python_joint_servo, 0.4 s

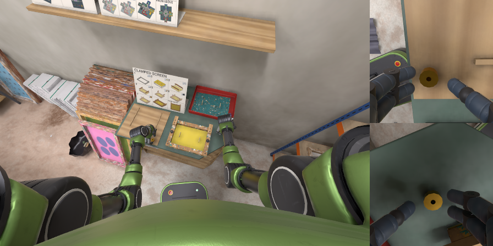R joints 8 6 71 -23 -46 -140, 527 -311 32, -5 3 -100, -80 60 6, 39, tips 0 -29 145, 12 28 146, -12 27 147. L joints 1 -2 82 24 -48 140, 492 199 41, -3 2 -100, 88 -47 -3, 40, tips 0 29 145, 12 -28 147, -12 -28 146. Torso joints 839. Base. Head -5 62. Camera 98 -6 986, 47 -4 -88, -8 -100 0
right.servo_j([0.137, 0.106, 1.241, -0.410, -0.811, -2.436])
right.gripper.move(0.039)
right.move_thumb(0.000, -0.029, 0.145)
right.move_index(0.012, 0.028, 0.146)
right.move_middle(-0.012, 0.027, 0.147)
left.servo_j([0.019, -0.036, 1.426, 0.412, -0.831, 2.443])
left.gripper.move(0.040)
left.move_thumb(0.000, 0.029, 0.145)
left.move_index(0.012, -0.028, 0.147)
left.move_middle(-0.012, -0.028, 0.146)
torso.move(0.839)
base.move(0.000, 0.000, 0.000)
head.move(-0.081, 1.079)

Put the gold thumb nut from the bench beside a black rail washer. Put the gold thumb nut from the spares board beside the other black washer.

right.servo_j([0.141, 0.122, 1.176, -0.417, -0.765, -2.416])
right.gripper.move(0.020)
right.move_thumb(0.000, -0.016, 0.144)
right.move_index(0.012, 0.017, 0.146)
right.move_middle(-0.012, 0.017, 0.147)
left.servo_j([0.020, -0.025, 1.366, 0.432, -0.786, 2.415])
left.gripper.move(0.022)
left.move_thumb(0.000, 0.019, 0.145)
left.move_index(0.012, -0.017, 0.147)
left.move_middle(-0.012, -0.018, 0.146)
